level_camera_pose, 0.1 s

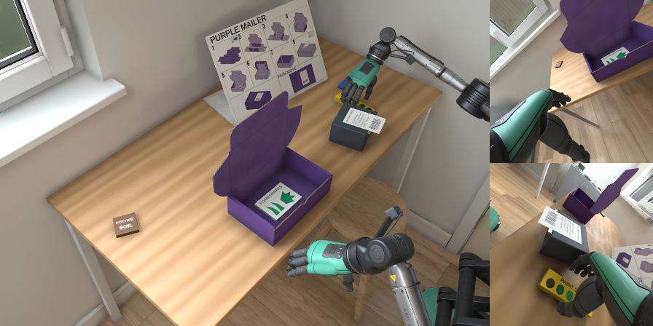R 386 975 1198, -2 100 -1, -72 -2 -69, 66, tips 15 6 125, 21 88 126, 4 87 125, -13 88 121, -27 89 109. L 165 860 489, 1 100 0, 87 0 -49, 96, tips 15 12 123, 21 -106 124, 4 -106 125, -12 -106 121, -28 -104 102. Base. Camera 1014, 0 73 68, 100 0 0
R596744550498600499428498431066t500500500i500500500m500500500r500500500l500500500 L541715372501600500587500451096t500500500i500500500m500500500r500500500l500500500 B500500500

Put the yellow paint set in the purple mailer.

R598745550498600499427498431066 Lt500500501m500500501l501499499
